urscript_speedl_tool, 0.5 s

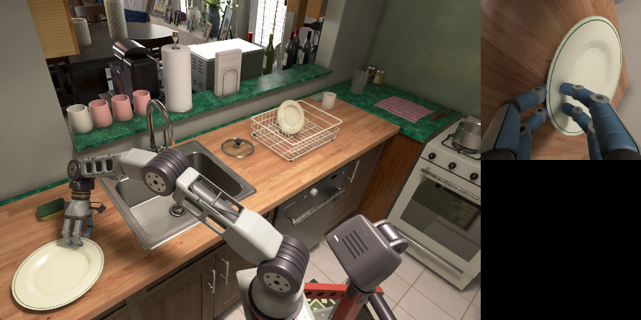R -506 895 666, -5 81 -58, -8 -58 -81, 10, tips 18 -19 146, 18 7 146, -18 8 146, -18 -15 146. Base. Camera 920, 4 60 80, 100 -7 0

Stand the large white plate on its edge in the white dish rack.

speedl(in_tool([-0.001, 0.022, -0.028, 0.02, 0.00, 0.00]), a=5)
rq_move(255)
set_thumb([0.000, 0.010, -0.004])
set_index([0.000, -0.013, -0.007])
set_middle([0.000, -0.014, -0.008])
set_ring([0.000, 0.016, -0.008])
set_base([0.000, 0.000, 0.000])
